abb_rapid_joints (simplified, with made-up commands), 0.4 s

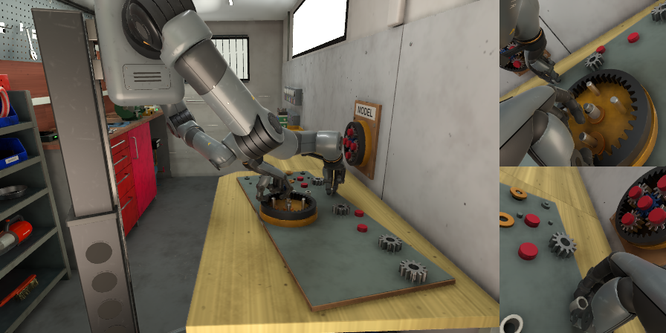R joints 32 16 -43 66 32 -44 4, 637 -53 884, -1 0 -100, 82 57 -1, 10, tips 17 33 123, 25 62 125, 6 57 124, -13 40 64. L joints 21 13 -80 96 -15 -83 88, 384 -94 907, 0 0 -100, -100 0 0, 20, tips 17 -21 107, 26 -71 109, 6 -44 75, -13 -40 66. Torso joints 843. Base. Camera -20 -846 1278, 38 88 -29, 92 -40 -2
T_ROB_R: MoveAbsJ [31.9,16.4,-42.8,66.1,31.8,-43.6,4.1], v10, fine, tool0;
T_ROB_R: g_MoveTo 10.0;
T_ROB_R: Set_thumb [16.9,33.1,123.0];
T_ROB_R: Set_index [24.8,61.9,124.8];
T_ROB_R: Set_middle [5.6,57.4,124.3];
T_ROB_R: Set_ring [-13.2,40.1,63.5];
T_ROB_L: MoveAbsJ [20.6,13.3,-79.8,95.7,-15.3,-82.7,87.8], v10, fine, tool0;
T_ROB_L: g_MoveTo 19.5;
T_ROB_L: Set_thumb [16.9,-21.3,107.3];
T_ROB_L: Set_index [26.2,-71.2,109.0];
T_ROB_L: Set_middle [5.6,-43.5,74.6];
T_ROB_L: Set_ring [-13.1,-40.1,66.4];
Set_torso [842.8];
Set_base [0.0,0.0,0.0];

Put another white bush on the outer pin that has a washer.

T_ROB_R: g_MoveTo 0.0;
T_ROB_R: Set_thumb [18.0,45.8,119.0];
T_ROB_R: Set_index [23.8,54.3,122.2];
T_ROB_R: Set_middle [5.6,51.9,121.6];
T_ROB_R: Set_ring [-13.2,40.1,59.0];
T_ROB_L: MoveAbsJ [20.6,13.4,-79.7,96.1,-15.3,-82.9,87.6], v10, fine, tool0;
T_ROB_L: g_MoveTo 21.0;
T_ROB_L: Set_thumb [16.9,-18.9,107.3];
T_ROB_L: Set_index [26.0,-73.8,108.9];
T_ROB_L: Set_middle [5.6,-43.6,74.3];
T_ROB_L: Set_ring [-13.2,-40.2,66.3];
